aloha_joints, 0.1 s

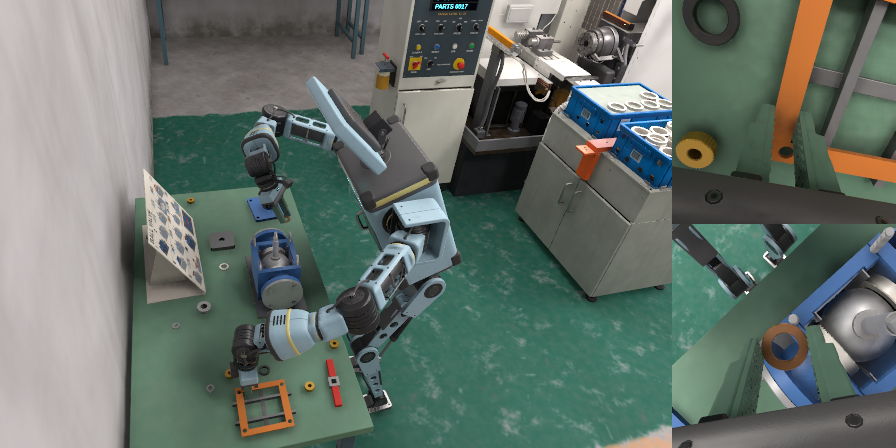R joints 126 30 -92 107 -55 84 -75, 379 -58 239, -37 21 -90, 51 86 -1, 34. L joints 112 49 -112 66 99 -67 15, 584 433 21, 1 -1 -100, 1 100 -1, 16. Torso joints 428. Base. Camera 676 1317 1357, -26 -73 -63, -96 27 8
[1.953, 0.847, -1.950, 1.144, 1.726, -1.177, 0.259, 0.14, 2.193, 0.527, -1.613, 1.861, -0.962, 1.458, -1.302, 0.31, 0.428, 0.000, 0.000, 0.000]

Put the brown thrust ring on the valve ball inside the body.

[1.957, 0.848, -1.950, 1.147, 1.724, -1.179, 0.261, 0.00, 2.225, 0.389, -1.592, 1.685, -0.926, 1.498, -1.316, 0.22, 0.427, 0.000, 0.000, 0.000]
